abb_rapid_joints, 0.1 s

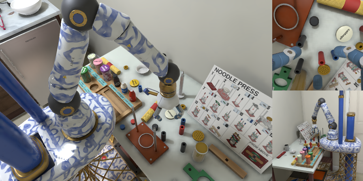R joints 16 22 -21 122 13 38 -41, 376 -209 158, 0 0 -100, 100 -8 0, 64, tips 0 -40 146, 35 20 146, -35 20 146. Torso joints 565. Base. Camera 41 -524 878, 34 54 -77, 77 -63 -10
MoveAbsJ [15.9,22.3,-20.6,122.1,13.1,37.6,-40.9], vmax, fine, tool0;
g_MoveTo 63.8;
Set_thumb [0.0,-39.7,146.0];
Set_index [34.7,19.8,146.4];
Set_middle [-34.6,20.1,146.0];
Set_torso [564.8];
Set_base [0.0,0.0,0.0];

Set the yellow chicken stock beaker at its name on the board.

MoveAbsJ [22.4,26.8,-20.6,114.9,13.7,40.3,-46.9], vmax, fine, tool0;
Set_thumb [0.0,-39.8,146.0];
Set_index [34.4,20.3,146.4];
Set_middle [-34.4,20.1,146.0];
Set_base [0.1,0.1,0.0];
